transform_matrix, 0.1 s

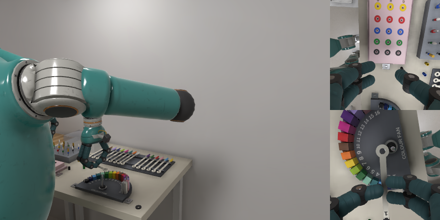R 306 -140 72, -1 -2 -100, -93 38 0, 2, tips 0 -11 129, 12 9 131, -12 9 130. L 331 79 143, 0 1 -100, 99 -16 0, 29, tips 0 24 146, 12 -22 147, -12 -22 147. Base. Camera -436 -586 474, 94 25 -23, 26 -96 1
right matrix: -0.377 -0.926 -0.008 0.306 -0.926 0.377 -0.016 -0.140 0.018 0.001 -1.000 0.072; gripper: 0.002; thumb: 0.000 -0.011 0.129; index: 0.012 0.009 0.131; middle: -0.012 0.009 0.130
left matrix: 0.165 0.986 0.004 0.331 0.986 -0.165 0.009 0.079 0.009 0.002 -1.000 0.143; gripper: 0.029; thumb: 0.000 0.024 0.146; index: 0.012 -0.022 0.147; middle: -0.012 -0.022 0.147
base: 0.000 0.000 0.000

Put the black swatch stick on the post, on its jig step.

right matrix: -0.295 -0.955 -0.014 0.290 -0.955 0.295 -0.014 -0.135 0.018 0.010 -1.000 0.067; gripper: 0.000; thumb: 0.000 -0.007 0.127; index: 0.012 0.006 0.129; middle: -0.012 0.006 0.129
left thumb: 0.000 0.024 0.145
